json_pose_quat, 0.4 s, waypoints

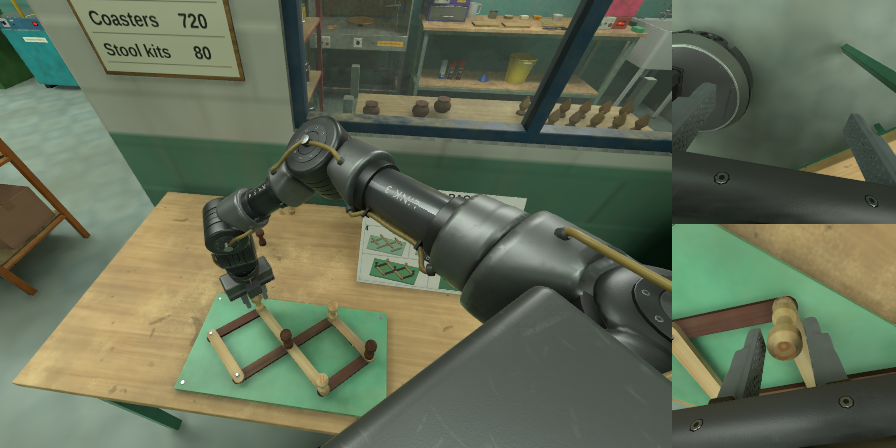R 546 -62 92, 0 0 -100, 4 -100 0, 34. L 331 450 163, 0 0 -100, 99 13 0, 110. Base. Camera 118 -41 765, 59 -36 -72, -52 -85 0
{"right": {"position": [0.546, -0.062, 0.092], "rotation": [0.002, 1.000, 0.019, 0.001], "gripper": 0.034}, "left": {"position": [0.331, 0.450, 0.163], "rotation": [0.001, -0.661, -0.750, -0.001], "gripper": 0.110}, "base": [0.000, 0.000, 0.000]}

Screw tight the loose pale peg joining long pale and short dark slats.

{"right": {"position": [0.547, -0.064, 0.092], "rotation": [0.001, 0.885, 0.465, 0.002]}}
